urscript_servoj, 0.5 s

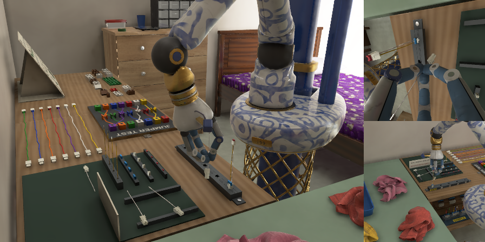R joints -10 38 -26 101 29 65 36, 468 -14 84, -24 25 -94, 35 -88 -32, 0, tips 0 -9 147, 4 2 145, -6 4 146. Torso joints 480. Camera 1073 298 430, -79 -50 -36, -54 84 1
servoj([-0.1777, 0.6651, -0.4534, 1.7641, 0.5140, 1.1373, 0.6344])
rq_move(255)
set_thumb([0.000, -0.009, 0.147])
set_index([0.004, 0.002, 0.145])
set_middle([-0.006, 0.004, 0.146])
set_torso([0.480])

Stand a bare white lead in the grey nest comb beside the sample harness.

servoj([-0.2216, 0.8262, -0.5473, 1.6149, 0.5175, 1.4558, 1.0406])
set_thumb([0.000, -0.006, 0.145])
set_index([0.004, 0.001, 0.145])
set_middle([-0.004, 0.000, 0.144])
